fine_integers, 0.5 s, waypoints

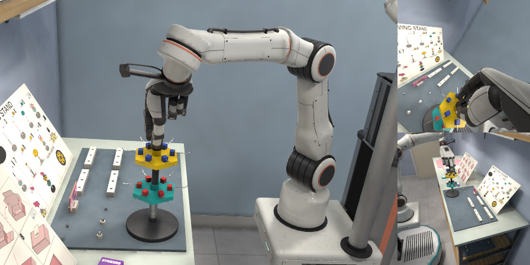R 536 142 281, 2 -2 -100, 14 -99 2, 20, tips 21 45 176, 34 83 178, 9 89 178, -15 61 79, -31 59 72. Base. Camera 543 1111 721, -11 -91 -40, -99 8 9
53596,14228,28139,31134,2154,293,1980,2147,4492,17607,3371,8331,17824,901,8873,17845,-1467,6101,7928,-3093,5929,7215,0,0,0

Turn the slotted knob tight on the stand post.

53406,14264,28065,30928,4469,138,2222,2143,4389,17608,3352,8523,17831,883,9053,17861,-1506,6155,7880,-3019,5919,7220,8,22,2
